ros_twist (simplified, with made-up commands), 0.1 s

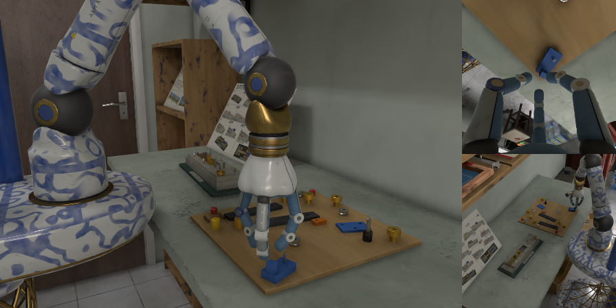R 322 -326 71, -1 0 -100, 35 -94 0, 28, tips 0 -22 147, 19 11 147, -19 11 146. Base. Camera 39 -784 351, 42 87 -24, 90 -44 -1

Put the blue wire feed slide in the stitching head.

twist: {linear: {x: 0.012, y: -0.006, z: -0.023}, angular: {x: 0.00, y: 0.00, z: 0.00}}
gripper: {position: 0.028}
thumb: {thumb_x: 0.000, thumb_y: 0.000, thumb_z: 0.000}
index: {index_x: 0.000, index_y: 0.000, index_z: 0.000}
middle: {middle_x: 0.000, middle_y: 0.000, middle_z: 0.000}
cmd_vel: {linear: {x: 0.000, y: 0.000}, angular: {z: 0.00}}
